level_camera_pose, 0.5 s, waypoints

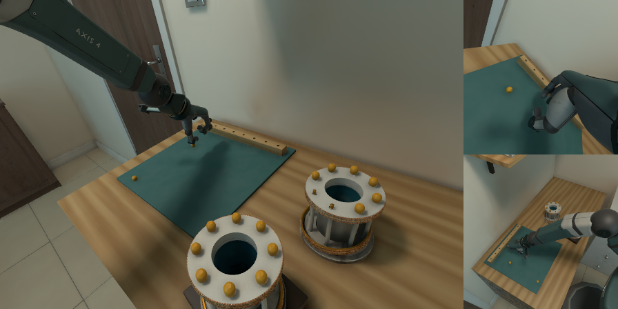R -140 361 628, 3 100 4, 55 -5 83, 15, tips 17 26 106, 17 68 108, 6 43 74. Base. Camera 425, -7 57 82, 99 13 0
R465590407503600504555495583015t500500500i500500500m500500500 B500500500

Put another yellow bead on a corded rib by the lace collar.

R454600418502600503548497587015
